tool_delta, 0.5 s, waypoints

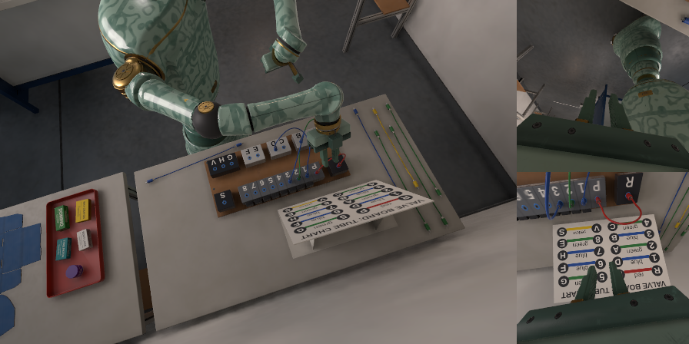R 169 701 276, 19 88 -44, 91 1 41, 24. L 4 698 639, -21 87 45, -91 0 -42, 24. Base. Camera 1801, -7 94 33, 100 7 0

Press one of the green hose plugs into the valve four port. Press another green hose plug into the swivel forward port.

R500501500500500500500 L500499500 B525512496
